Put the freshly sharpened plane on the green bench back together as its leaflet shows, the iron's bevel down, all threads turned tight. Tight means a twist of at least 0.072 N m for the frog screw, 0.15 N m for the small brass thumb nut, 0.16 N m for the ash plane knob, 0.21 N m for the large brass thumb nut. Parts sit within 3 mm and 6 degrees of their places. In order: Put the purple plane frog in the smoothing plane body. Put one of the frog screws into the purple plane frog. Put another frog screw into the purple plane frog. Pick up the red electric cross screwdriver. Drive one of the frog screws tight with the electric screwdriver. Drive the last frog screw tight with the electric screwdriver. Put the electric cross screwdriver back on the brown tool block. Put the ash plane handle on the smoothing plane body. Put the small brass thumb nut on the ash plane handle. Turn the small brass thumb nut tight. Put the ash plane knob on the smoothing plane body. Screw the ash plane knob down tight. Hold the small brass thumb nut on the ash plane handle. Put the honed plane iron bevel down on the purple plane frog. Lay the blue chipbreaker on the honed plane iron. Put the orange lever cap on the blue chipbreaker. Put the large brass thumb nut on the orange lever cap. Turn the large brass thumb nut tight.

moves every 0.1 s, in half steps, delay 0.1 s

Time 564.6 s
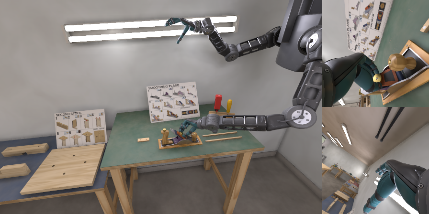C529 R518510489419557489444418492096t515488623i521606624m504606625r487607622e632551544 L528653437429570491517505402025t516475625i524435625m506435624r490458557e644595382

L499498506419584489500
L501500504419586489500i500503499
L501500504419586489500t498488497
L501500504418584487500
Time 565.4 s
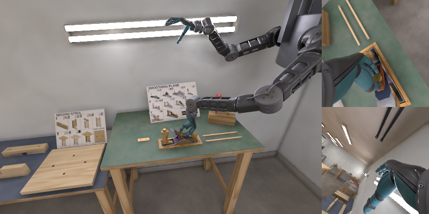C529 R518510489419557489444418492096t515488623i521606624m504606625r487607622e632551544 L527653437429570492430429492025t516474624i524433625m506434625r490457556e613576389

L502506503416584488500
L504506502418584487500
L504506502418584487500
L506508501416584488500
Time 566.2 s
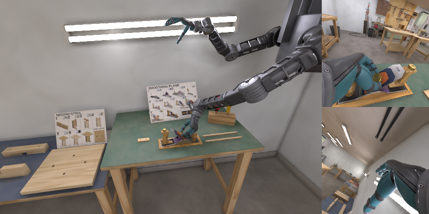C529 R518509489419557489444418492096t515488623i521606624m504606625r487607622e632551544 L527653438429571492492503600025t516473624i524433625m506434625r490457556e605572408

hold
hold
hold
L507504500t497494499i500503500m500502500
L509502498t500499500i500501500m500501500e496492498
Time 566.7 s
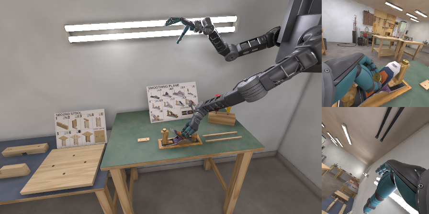C529 R518509490419557489444418492096t515488623i521606624m504606625r487607622e632551544 L527652438429570492503515599025t516473624i524433625m506434625r490457556e605571409

L512502499t500502500i500498500m500498500e493488498
L510500500504496499500t500502500e492486499
L507500500532468503500m500498500e493488500
L500498503560438507500
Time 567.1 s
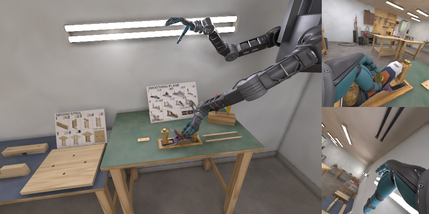C529 R518510489419557489444418492096t515488623i521606624m504606625r487607622e632551544 L529652438430570492501512599029t516475624i524430625m506432625r490457556e604569408

L498496504577420509500t500501500i500499500m500498500r500502504
L500498503580416510500m500498500r500503506
L500498500583416510500m500498500r500502507
L497498502583418510500r500501506
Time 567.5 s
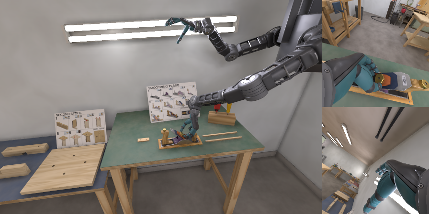C529 R518510489419557489444418492096t515488623i521606624m504606625r487607622e632551544 L529652438430571491451460577032t515476624i524430625m506430625r490460561e603568406

L497496500581418511500
L498496501580418510500
L500498500582418509500
L502502503583418510500
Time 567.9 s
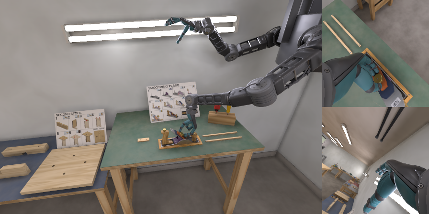C529 R518509489419557488444418492096t515488623i521606624m504606625r487607622e632551544 L528652438430571491429430507032t515476624i524430625m507430625r490460565e606569394

L502500499581416511500
L498498497581418511500
L499498498581418511500
L499500498581418511500t500501500r500500501
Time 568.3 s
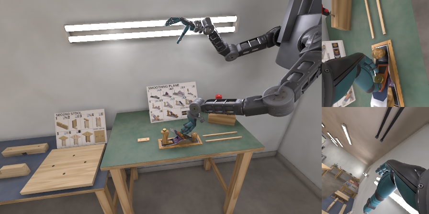C529 R518509489419557488444418492096t515488623i521606624m504606625r487607622e632551544 L528652438430571491452444432032t515477624i524430625m506429625r490460565e615573379

L502500499582418513500
L501502502582418513500e587556479
L502502503582418513500
L502500506582418513500
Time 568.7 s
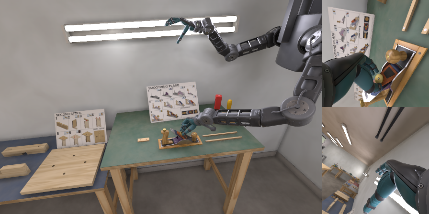C529 R518510489419557488444418492096t515488623i521606624m504606625r487607622e632551544 L528651437430571492506494400033t515477624i524430625m506429625r490460566e630581371

L502500503580420513500
L502504499578420511500
L501506494577418512500t500499500
L502506496578416511500
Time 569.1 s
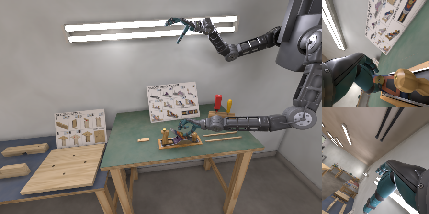C529 R518510489419557489444418492096t515488623i521606624m504606625r487607622e632551544 L528651437430571493555547431033t515478624i524430625m506429625r490460566e652600388

L506508501580416513500e545516656
L505508504576418511500e515500614
L500508503550444507500t501499501e493494558
L492508503521474502500e484496515
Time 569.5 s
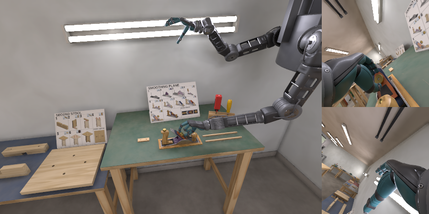C529 R518510490419557489444418492096t515488623i521606624m504606625r487607622e632551544 L529652437430571492571571502033t515477624i524430625m506429625r490460566e663605417

L494506502e486498495
L497502502t500500499e495500496
Le496500498
hold
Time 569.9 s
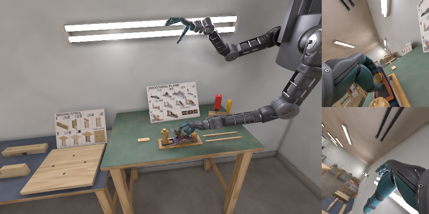C529 R518510489419557489444418492096t515488623i521606624m504606625r487607622e632551544 L528653437430571492570570509033t515477624i524430625m506429625r490460566e661604419

hold
Lt500490500i500510500m500510500
Lt500498500i500502500m500501500
Lt501493499i499502499m500501499r500499498
L497500502t501491497i499503498m500501498r500500497
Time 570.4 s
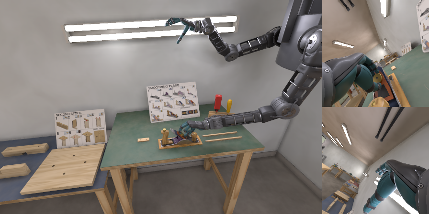C529 R518510489419557489444418492096t515488623i521606624m504606625r487607622e632551544 L528653437430571491571570508027t514475625i524433626m506434625r490460566e661604419

Li499503499r500500497
Lt501490498i499505499m500504499r500500497e494500485
L497496502487514500500r500500497e493502458
L497496502462540496500t502490498i500505499r500500497e491500419
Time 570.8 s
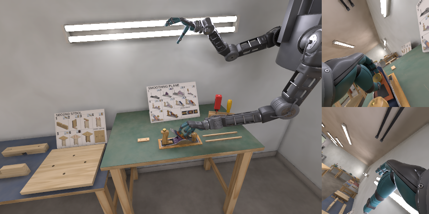C529 R518510489419557489444418492096t515488623i521606624m504606625r487607622e632551544 L528654437430571491571570508026t514474623i523433625m506434624r490460563e660604418

L497496502441562495500m500502500r500500497
L497496502431572492500r500499497
L496496505430572493500
L498496507430572493500e473488448
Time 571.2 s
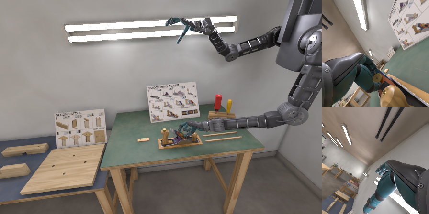C529 R518510489419557488444418492096t515488623i521606624m504606625r487607622e632551544 L528653437430571491568562460025t516475624i524434625m506435624r490459558e659604403

L498496507428574491500t500490498r500499498
L498496507430574490500
L499496506430574490500t499489497r500499499e429460429
L499496506430572490500i499503499r500499499
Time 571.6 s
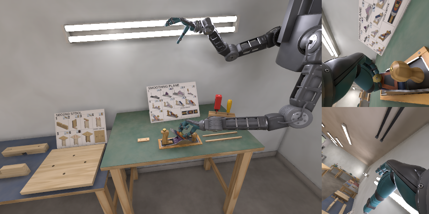C529 R518510489419557489444418492096t515488623i521606624m504606625r487607622e632551544 L528653437430571491537526411026t516475624i524434625m506435624r490458556e651601392

L498496504441560492500
L498496504468534497500
Lt498489498
hold
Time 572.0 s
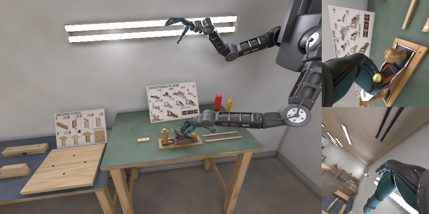C529 R518510489419557489444418492096t515488623i521606624m504606625r487607622e632551544 L527653437430570491500488401025t516475624i523433625m506435624r490457555e639594383

hold
L501494504t498492498
L504492505t499497500i500501500m500501500
L504492505t500501500i500499500m500499500
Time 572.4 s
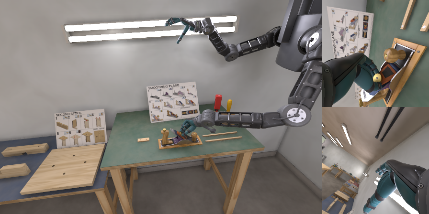C529 R518510489419557489444418492096t515488623i521606624m504606625r487607622e632551544 L528653437430570492499488401026t516475624i523433625m506435625r490457555e639593383

L505492504504496499500t500502500i500497500m500497500
L504496502527474502500i500498500m500497500
L501500502552448506500
L503502500569432508500i500499500m500498500r500502505
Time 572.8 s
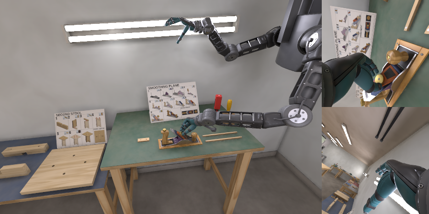C529 R518509490419557489444418492096t515488623i521606624m504606625r487607622e632551544 L528651437430571492506494400030t515477624i523431625m506432625r490457555e642595383

L502500499572428509500m500498500r500501505
L500500497572426509500r500501505
L500502497570426510500i500499500r500501504
L502504499570426510500m500499500r500501504
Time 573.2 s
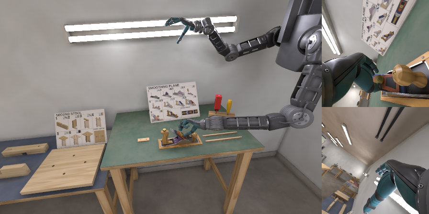C529 R518510489419557489444418492096t515488623i521606624m504606625r487607622e632551544 L528652437430571493549540423032t515477624i523430625m506430625r490458560e656603396

L498502497564432509500r500501503e517508555
L493508498542456506500m500499501r500500503
L490510500518480504500
L490508497
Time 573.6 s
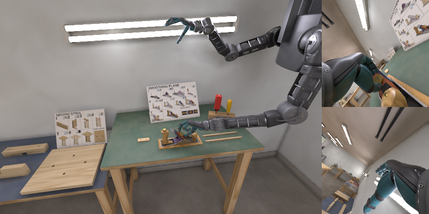C529 R518510490419557489444418492096t515488623i521606624m504606625r487607622e632551544 L528653437430571492570566473033t515477624i523429625m506429625r490460565e660605407

L494504499500500500500
Lt499500500
hold
hold
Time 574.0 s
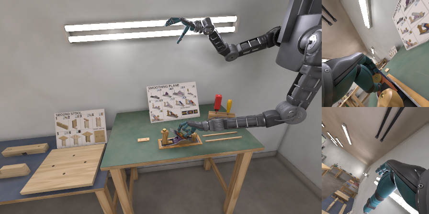C529 R518510489419557489444418492096t515488623i521606624m504606625r487607622e632551544 L528653437430571492570567476033t515477624i523429625m506429626r490460566e659604407

Lt500490501i500511501m500512500
hold
Lt500492500i500509500m500508499
Lt501484495i499505497m499506496r500500499
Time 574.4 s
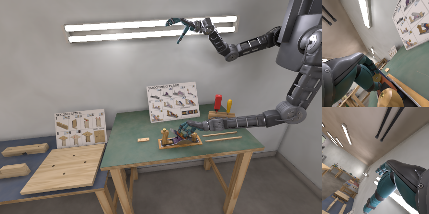C529 R518510489419557489444418492096t515488623i521606624m504606625r487607622e632551544 L528653437430571492571567476026t515476626i524435627m507434627r490460566e659604408

Lt503469488i498512495m499512493r500500497
Lt504459481i497518492m499518490
Lt504462482i497519492r500500497
Lt504461482i496522491m499522490r500500497
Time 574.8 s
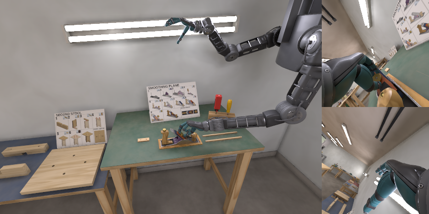C529 R518510489419557489444418492096t515488623i521606624m504606625r487607622e632551544 L528654437430571492571566476023t516472624i524435626m506434625r490459563e659605407

Li496522492
Lr500500497
L494498499488510501500m502519491
L493498500472528499500r500499497
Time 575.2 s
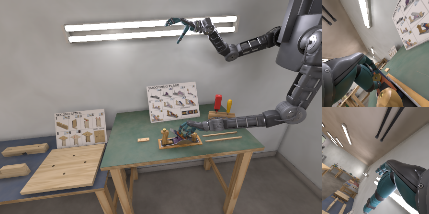C529 R518510490419557489444418492096t515488623i521606624m504606625r487607622e632551544 L528654437430571492571567476021t515472624i524435625m502437625r490459560e659604407

L493498500458544497500
L494498502452550496500
L494498502451550495500t500461482r500499499
L495498504451550495500e464482442
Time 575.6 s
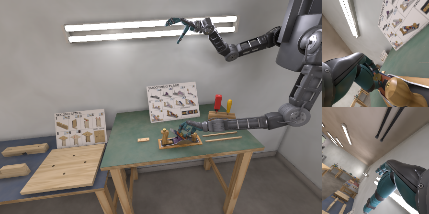C529 R518510489419557489444418492096t515488623i521606624m504606625r487607622e632551544 L528654437430571492562555445021t519472624i524435626m503437625r490458557e657603399

L494498505451550495500
L495498504451550495500
L495498504462540496500
L497498502479522498500
